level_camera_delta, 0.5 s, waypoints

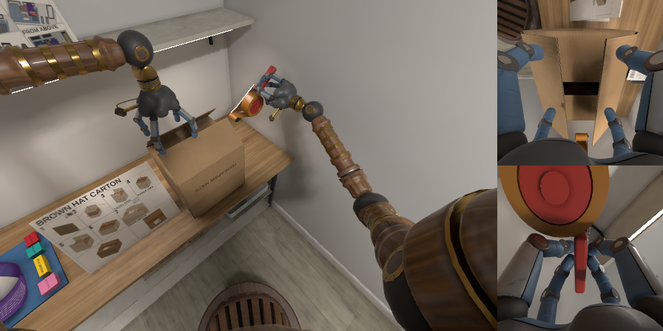R 68 474 859, -67 0 74, 7 -99 7, 23, tips 0 -23 176, 21 5 175, 5 20 176, -19 -5 175. L -290 483 536, 0 100 -1, -100 0 5, 156, tips 0 88 179, 88 0 179, 0 -88 179, -87 0 179. Base. Camera 908, 0 78 62, 100 0 0

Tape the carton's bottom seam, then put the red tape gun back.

R501624503474500527485t503525483i474478481m477473481r523522484 L499575500502499500499t500500500i500500500m500500500r500500500 B500500500
